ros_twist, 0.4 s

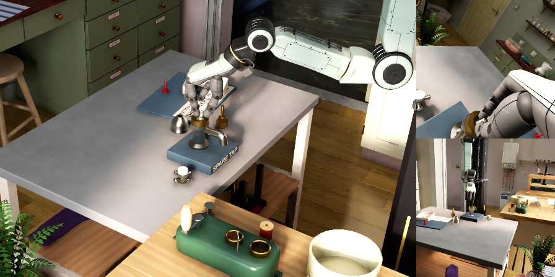R 429 298 133, 5 3 -100, 85 52 6, 0, tips 19 40 149, 22 65 151, 8 52 89, -13 48 80. Base. Camera -598 1517 1029, 54 -66 -52, -76 -65 5

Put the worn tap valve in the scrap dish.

twist: {linear: {x: 0.001, y: -0.002, z: 0.020}, angular: {x: 0.00, y: 0.00, z: 0.02}}
gripper: {position: 0.000}
thumb: {thumb_x: 0.002, thumb_y: 0.013, thumb_z: -0.007}
index: {index_x: 0.005, index_y: -0.024, index_z: -0.010}
middle: {middle_x: 0.000, middle_y: 0.000, middle_z: -0.009}
ring: {ring_x: 0.000, ring_y: 0.000, ring_z: -0.010}
cmd_vel: {linear: {x: 0.000, y: 0.000}, angular: {z: 0.000}}
